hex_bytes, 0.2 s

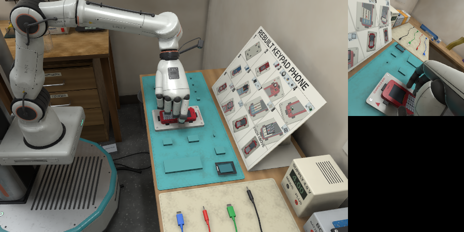R 30 674 718, 0 100 1, 16 1 -99, 33, tips 22 28 161, 22 104 163, 9 61 105, -14 58 92, -31 57 83. Base. Camera 704, 2 69 72, 100 -2 0

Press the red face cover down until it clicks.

7E17FD7FF7C37FC7D2CD280D8427A680D7D57B180080080080080080080B7F3812800800800
